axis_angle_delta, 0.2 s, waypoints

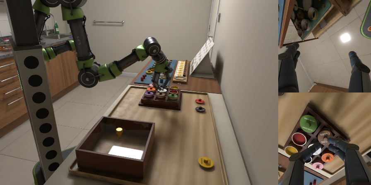R 452 -410 112, 0 0 -100, -100 6 0, 17, tips 0 -18 145, 12 16 146, -12 17 146. L 308 218 56, 57 0 -82, -82 0 -57, 126, tips 0 75 145, 12 -74 147, -12 -74 147. Base. Camera -215 -1165 510, 52 76 -40, 82 -57 1

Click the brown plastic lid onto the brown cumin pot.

right position: 0.0 -0.3 -1.2; rotation: -0.53 -0.60 -0.60 0.1; gripper: 2.1; thumb: 0.0 -0.2 0.0; index: 0.0 0.2 0.0; middle: 0.0 0.2 0.0
left position: 0.0 0.0 0.0
base: 0.0 0.0 0.0
